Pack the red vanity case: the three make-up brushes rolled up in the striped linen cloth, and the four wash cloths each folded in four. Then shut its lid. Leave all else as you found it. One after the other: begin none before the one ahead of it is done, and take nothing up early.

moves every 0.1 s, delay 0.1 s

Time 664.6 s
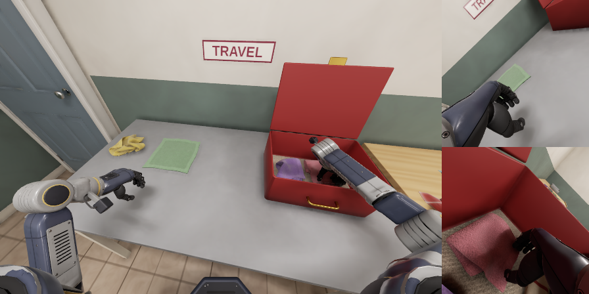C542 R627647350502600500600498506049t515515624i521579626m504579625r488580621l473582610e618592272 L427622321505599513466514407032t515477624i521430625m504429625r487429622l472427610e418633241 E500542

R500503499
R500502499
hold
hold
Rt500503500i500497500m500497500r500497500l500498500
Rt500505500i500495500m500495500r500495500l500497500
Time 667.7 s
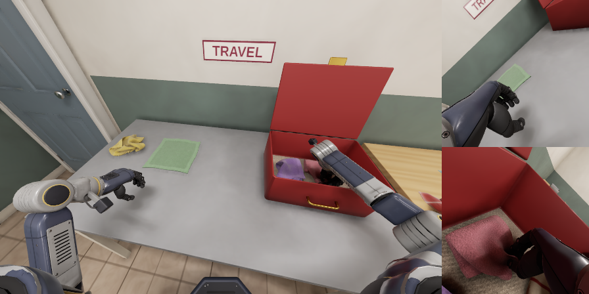C542 R628648351502600500600498506002t518535624i528550624m505553625r488547622l472549610e618593272 L427622321505599513466514407032t515477624i521430625m504429625r487429622l472427610e418633241 E500542

Ri492487495
Rt501531486i493486494m500490496
Rt503531486i495483492
Ri495484493
Rt501532486m500491496
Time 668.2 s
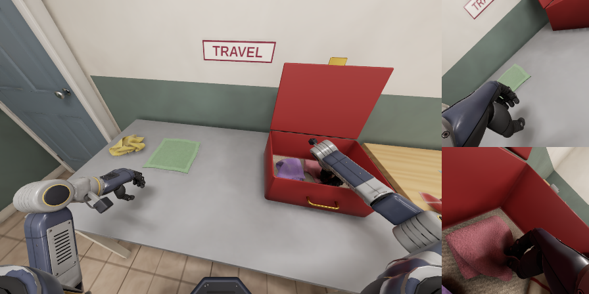C542 R628648351502600500600498506001t517535624i524551625m505551625r488547622l472549610e618593272 L427622321505599513466514407032t515477624i521430625m504429625r487429622l472427610e418633241 E500542

hold
R500503498i500481492
Rt505532486m501491496
hold
Rt503533485i497481491
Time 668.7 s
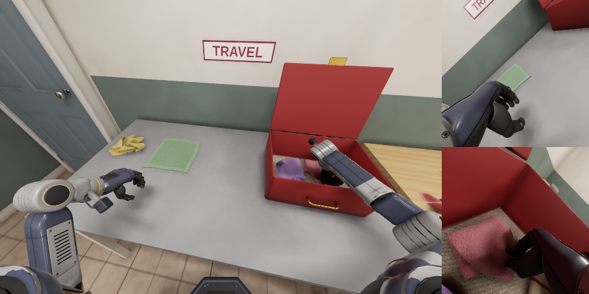C542 R628648351502600500600498506001t517535625i523552626m506550625r488547622l472549610e618593272 L427622321505599513466514407032t515477624i521430625m504429625r487429622l472427610e418633242 E500542

hold
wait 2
R500498500500500500500
R499495501
R499491503m499490495
R500486503
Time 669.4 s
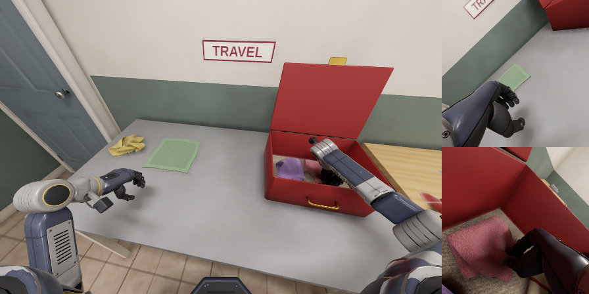C542 R627646351502600500600498506001t517535624i523552626m505550626r488547622l472549610e618592273 L427622321505599513466514407032t515477624i521430625m504429625r487429622l472427610e418633241 E500542

R500484504
R500485505
R500485506
R501486508
R501488509
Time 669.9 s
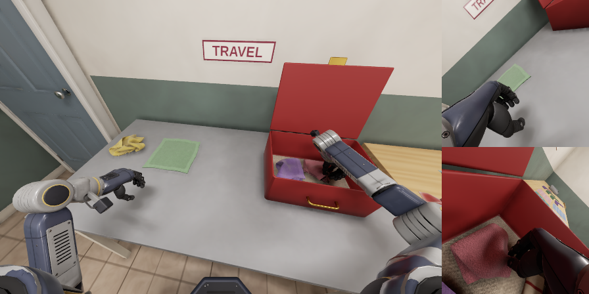C542 R628638355502600500600498506000t517536624i523552626m503549625r488547622l472549610e617588276 L427622321505599513466514407032t515477624i521430625m504429625r487429622l472427610e418633241 E500542

R501489510
R501491512
R501493512e494491513
R500494510
R500496507
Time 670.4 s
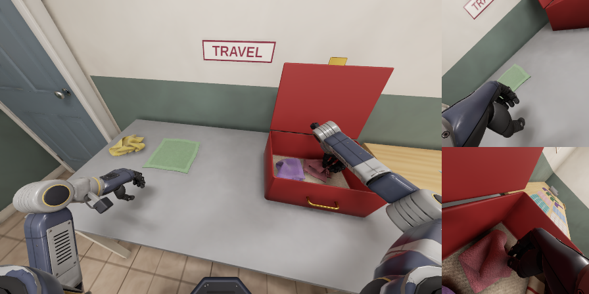C542 R628634361502600500600498506000t517536624i523552626m503549625r488547622l472549610e615584282 L427622320505599513466514407032t515477624i521430625m504429625r487429622l472427610e419633241 E500542

R500498503
hold
R500499499
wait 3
Re496511501
Re491523501
